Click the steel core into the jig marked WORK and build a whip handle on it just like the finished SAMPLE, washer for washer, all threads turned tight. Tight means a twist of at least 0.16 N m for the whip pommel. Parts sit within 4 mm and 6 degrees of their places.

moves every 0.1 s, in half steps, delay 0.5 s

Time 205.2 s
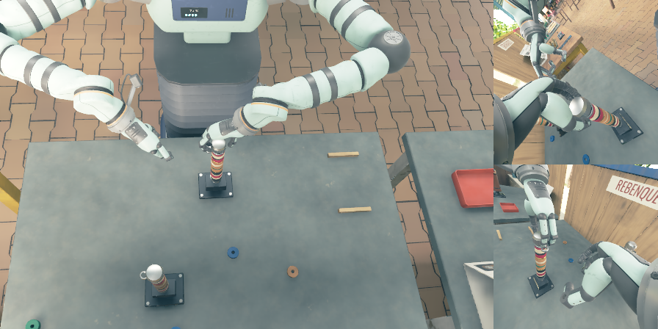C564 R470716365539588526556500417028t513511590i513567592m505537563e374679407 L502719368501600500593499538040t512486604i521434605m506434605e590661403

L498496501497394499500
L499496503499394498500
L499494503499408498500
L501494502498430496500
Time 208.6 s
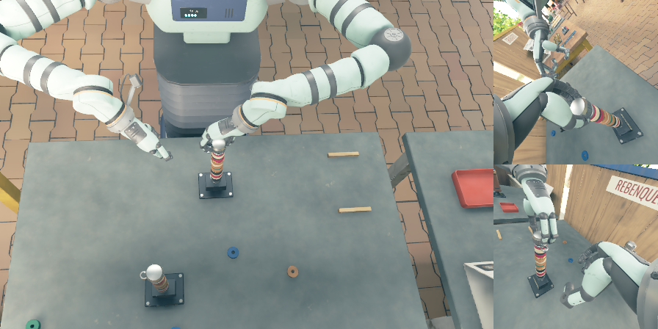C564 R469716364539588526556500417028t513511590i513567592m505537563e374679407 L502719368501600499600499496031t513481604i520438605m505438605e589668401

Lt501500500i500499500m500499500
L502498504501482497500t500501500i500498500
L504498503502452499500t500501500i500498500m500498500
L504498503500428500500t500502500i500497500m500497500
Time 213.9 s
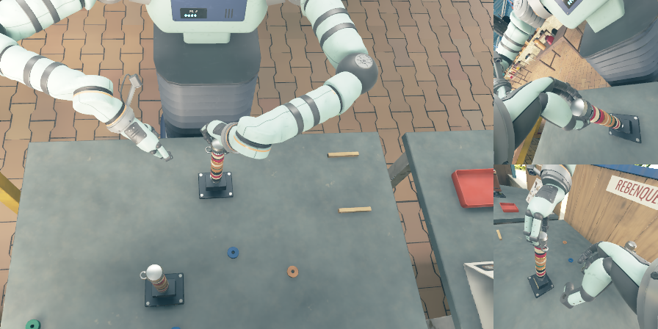C564 R470716364539588526556500417028t513511590i513567592m505537563e374679407 L501719368500600500584500446035t512484604i520437605m505436605e577675395

L500496504499406503500
L499496503499406503500t501501500
L499496503501406502500
L499496503500406500500
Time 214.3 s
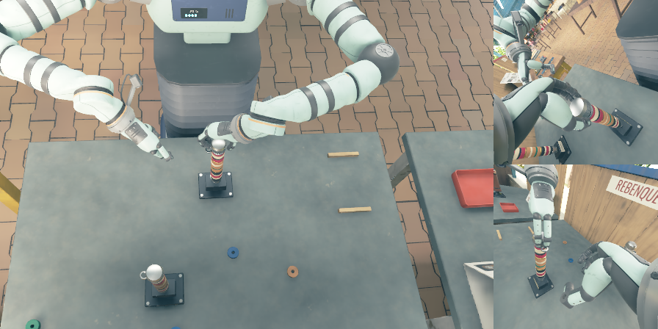C564 R470716364539588526556500417028t513511590i513567592m505537563e374679407 L502719368501600500600499503039t512486604i520435605m505434605e589669401

L499496503497404499500
L498496501497412499500t500497500i500504500m500504500
L498496501497430499500t500496500i499502500m500502500
L501496502497452499500t500498500m500501500
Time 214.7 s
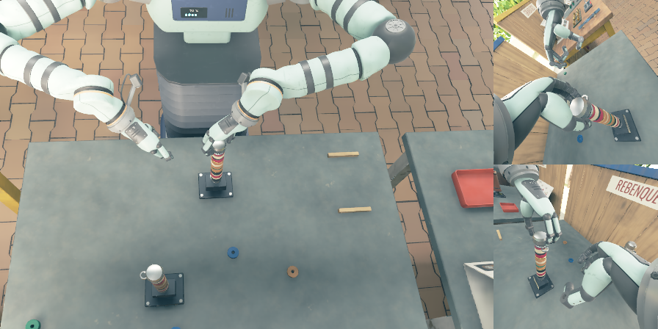C564 R470716364539588526556500417028t513511590i513567592m505537563e374679407 L502719368500600501574499568040t512487604i520434605m505434605e588657403

L503496501499478498500t500498500i500501500m500501500
Lt500494499i500504499m500503499
Lt501489498i500506499m500506499
Lt501491498m500504499
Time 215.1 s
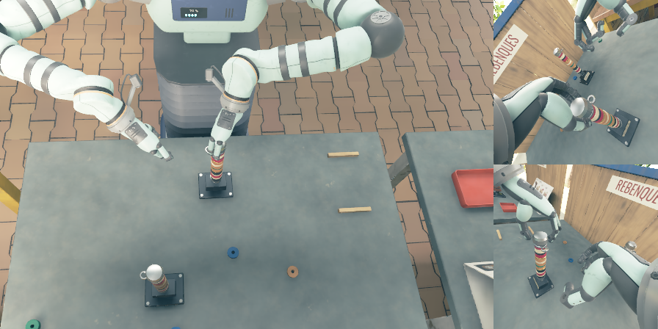C564 R470716364539588526556500417028t513511590i513567592m505537563e374679407 L501719368499600501519500598036t513485605i520437605m505436605e577650399

Lt501489498i499505499m500504499
L501498502500508500500
L502498504500526500500t500488498i499506499m500505499
L502498504500550500500
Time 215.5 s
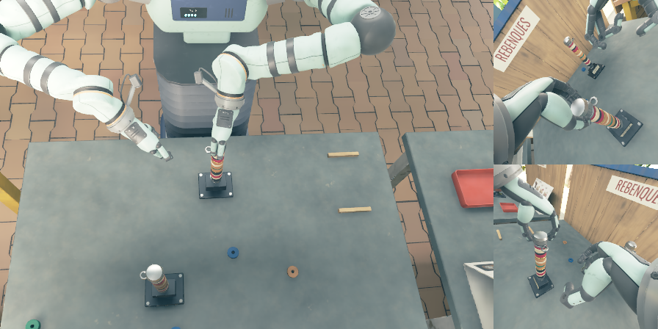C564 R470716364539588526556500417028t513511590i513567592m505537563e374679407 L501719368500600500510500600032t513483604i520438605m505439605e574648399

L502498504500574500500
L504498503501590502500
L504498503501596502500
L502498504499598503500
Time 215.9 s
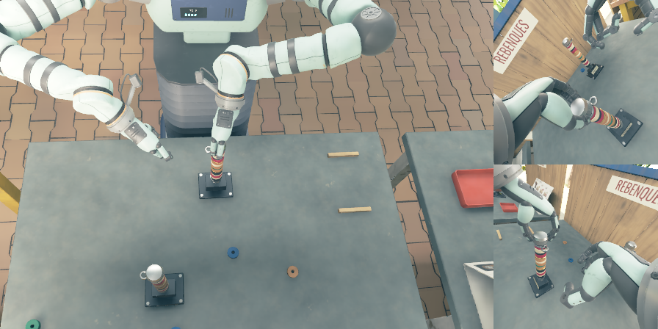C564 R469716364539588526556500417028t513511590i513567592m505537563e374679407 L501719368500600500518500598031t513482604i520439605m505439604e576649399

L501498502499598503500
L503498501500596500500
L501498502501598502500
L502498504501598502500
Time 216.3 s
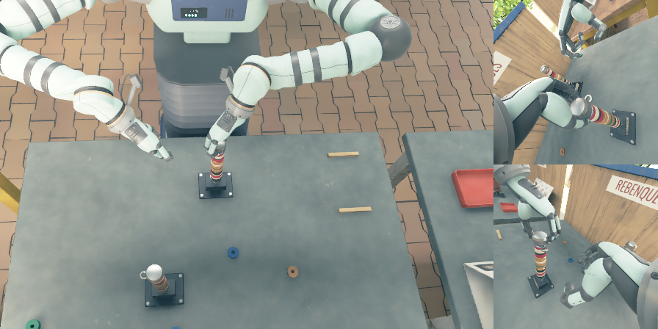C564 R470716364539588526556500417028t513511590i513567592m505537563e374679407 L502719368501600501573499568031t513481604i520438605m505438605e588657403

L502498504501598502500
L502498504502592499500
L502498504500578500500
L502498504500554500500t500495499i500504499m500504499
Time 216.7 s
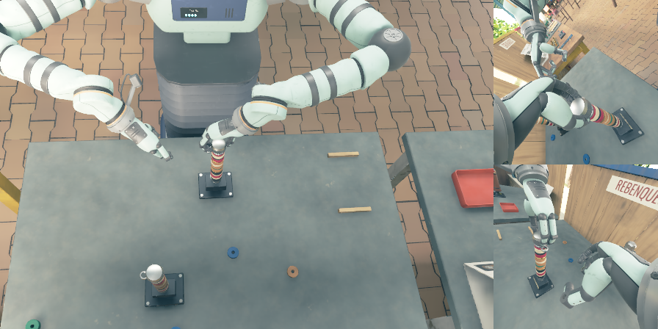C564 R469716364539588526556500417028t513511590i513567592m505537563e374679407 L502719368500600500600500502031t513481604i520438605m505438605e588668401

Lt500499500i500501500m500501500
L502498504499490498500t500501500i500499500m500499500
L504498503499460498500t500501500i500498500m500498500
L504498504500438500500t501501500i500497500m500497500e547490519
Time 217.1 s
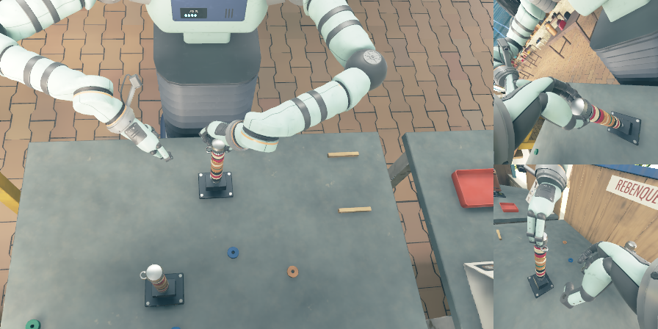C564 R469716364539588526556500417028t513511590i513567592m505537563e374679407 L502719368499600500579501439031t512481604i520438605m505438605e577675395

L502498504500420500500t501502500i500497500m500497500
L501498502500410500500
L501496502498406501500t500503500i500499500
L500496504498404501500i500501500m500501500
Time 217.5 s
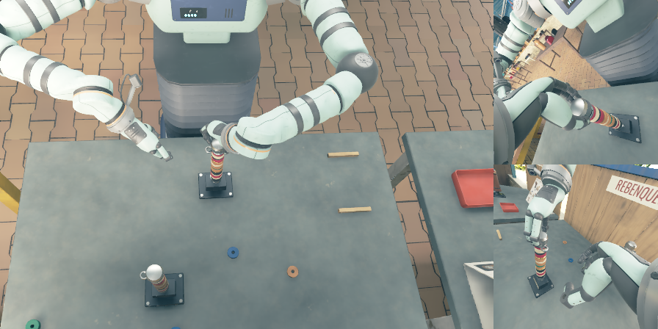C564 R470716364539588526556500417028t513511590i513567592m505537563e374679407 L502719368500600500581500442034t512483604i520437605m505437605e577675395

L500496504499404503500t500502500i500501500m500501500
L500496504499406503500
L500494504499406503500
L499496503500404500500
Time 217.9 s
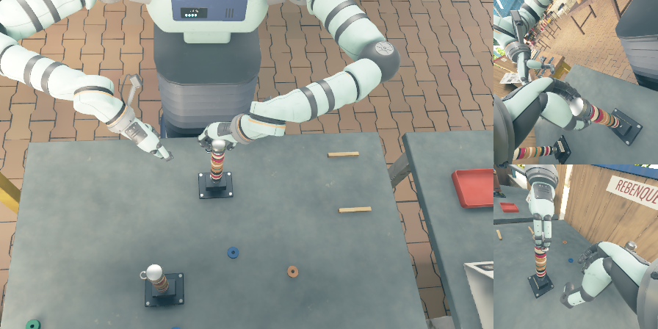C564 R470716364539588526556500417028t513511590i513567592m505537563e374679407 L502719368501600500600499502038t513485604i520434605m505434605e588668401

L498496501500404500500
L498496501497412499500
L500496500497430499500e433460486
L501496502497454499500
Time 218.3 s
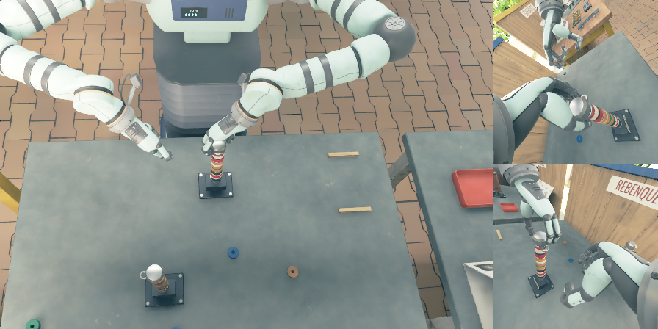C564 R470716365539588526556500417028t513511590i513567592m505537563e374679407 L502719369500600501574499567039t513487604i520435605m505435605e588655403

L502494504497478499500
hold
hold
hold
